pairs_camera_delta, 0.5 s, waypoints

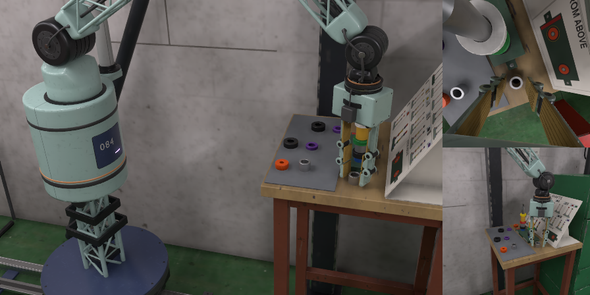R 351 63 1393, 4 87 49, 67 34 -66, 48. Base. Camera 1653, -5 -87 -49

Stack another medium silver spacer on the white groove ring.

position x=+0 y=+2 z=+1 rotation rx=-0.2 ry=+0.2 rz=-0.3 grip=-23 | base forward=+0 left=+0 turn_left=+0.0
